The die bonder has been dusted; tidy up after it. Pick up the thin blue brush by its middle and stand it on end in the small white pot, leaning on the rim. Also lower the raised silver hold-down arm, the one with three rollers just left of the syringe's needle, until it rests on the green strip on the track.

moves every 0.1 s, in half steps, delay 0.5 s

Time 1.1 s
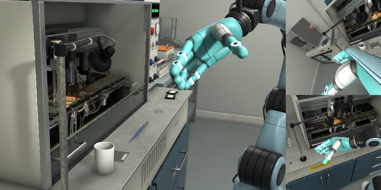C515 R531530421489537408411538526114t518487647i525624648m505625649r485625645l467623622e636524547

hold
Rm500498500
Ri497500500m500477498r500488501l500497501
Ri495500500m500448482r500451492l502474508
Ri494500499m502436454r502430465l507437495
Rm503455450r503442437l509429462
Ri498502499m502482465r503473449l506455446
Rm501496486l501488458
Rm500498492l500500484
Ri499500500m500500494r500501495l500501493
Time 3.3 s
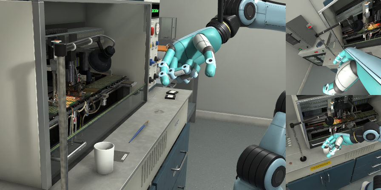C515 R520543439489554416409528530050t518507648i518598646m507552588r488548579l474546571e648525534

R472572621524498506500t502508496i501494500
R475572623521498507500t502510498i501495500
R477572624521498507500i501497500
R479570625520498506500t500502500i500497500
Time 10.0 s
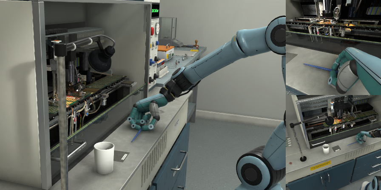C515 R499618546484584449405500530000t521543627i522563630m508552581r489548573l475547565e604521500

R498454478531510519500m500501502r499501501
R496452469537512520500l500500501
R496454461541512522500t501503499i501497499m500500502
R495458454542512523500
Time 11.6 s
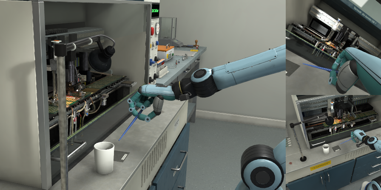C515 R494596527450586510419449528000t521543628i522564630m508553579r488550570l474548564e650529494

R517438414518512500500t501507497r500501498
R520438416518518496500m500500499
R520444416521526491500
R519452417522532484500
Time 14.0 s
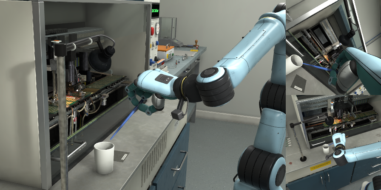C515 R494575483467572561423442527000t521543628i522564630m508552579r488550570l474548564e609511515

R474518481514500478500
R478516486512500482500
R482516488510498485500
R485518490509498487500
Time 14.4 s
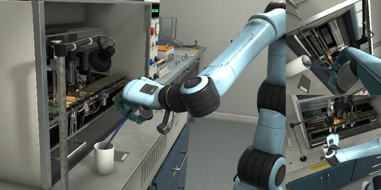C515 R488580479474570566418448523000t521543628i522564630m508552579r488550570l474548564e602510508

R485518490508500489500
R487520491506500489500
R489516492505500491500
R494512494
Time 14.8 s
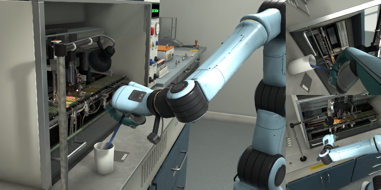C515 R484583477483567572411458519000t521543628i522564630m508552579r488550570l474548564e594511500

hold
R498502499
hold
hold
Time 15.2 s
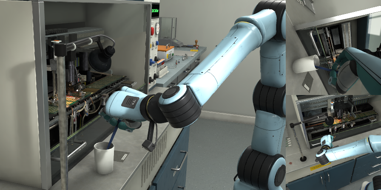C515 R482586475487565575409463517000t521543628i522564630m508552579r488550570l474548564e590511497

hold
Rt501502499r500500501
Rt500501500i500499500r500500501
Rt500499500i500501500r500500499
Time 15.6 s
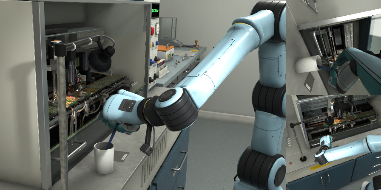C515 R481587475488564576408464516000t521543628i522564630m508552579r488550570l474548564e589511496

Rr500500499
Rt500499500i500501500
Rt500497500i500503500m500500501r500500501l500500501
Rt500495500i499508500m500499504r500498503l500499504
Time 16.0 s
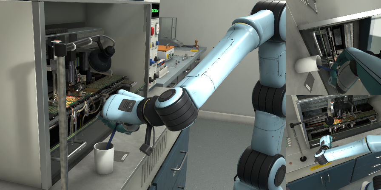C515 R481587475488564576408464516000t521543628i522564630m508552579r488550570l474548564e589511496

Rt500492500i499510499m500498505r500498504l500499505
Rt499490500i498511499m500498505r500498504l501499505
Rt499489500i499511499m499501505r500498504l501499503
Rt499493500i499507500r500500502l501500502
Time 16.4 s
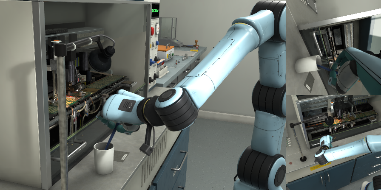C515 R481587475488564576408464516000t521542628i522565630m508552579r488550570l475548564e589511496

Rt500498500m500502503r500500502
R501496498t500501500r500501502l500500501
R506484494m500500501
R512464486
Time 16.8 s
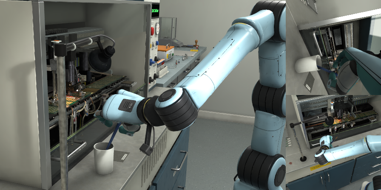C515 R481587475488564576408464516013t520532628i521577629m508550585r488548575l475547569e589511496

R528434481496498498500
R545408479495496497500
R566390487489494494500
R581384500488490493500
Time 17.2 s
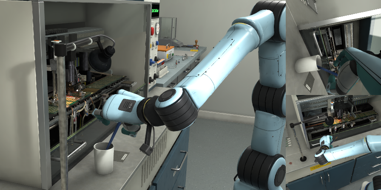C515 R481586475488564576408464516021t520529628i520582629m508552588r488548578l475546571e589511496

R593390525481486492500
R594406553478482495500
R577440589470478500500
R552476616467474503500
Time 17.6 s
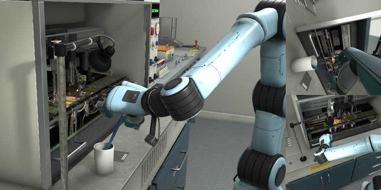C515 R485576472488566575408465516020t520529628i520582629m507552588r488548578l475546571e596510501

R518508623467474507500
R490530617469474511500
R466542602472476514500
R449546591474478518500
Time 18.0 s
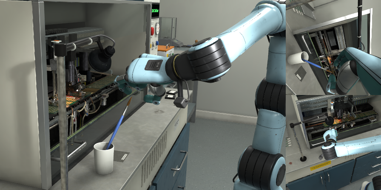C515 R499560475484573567406469511020t520529628i520582629m507552588r488548578l475546571e613511520

R438546582474480518500
R426544576476480519500
R414542572475480521500
R400540569474480523500
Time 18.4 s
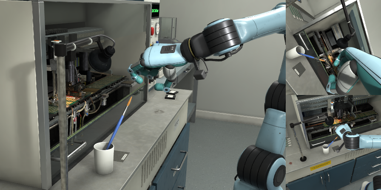C515 R501561493474582550405468504020t520529628i520582629m507552588r488548578l475546571e637517530

R384536565472478526500
R372528561472478528500
R363518554472478528500e366496454
R366510544472478528500
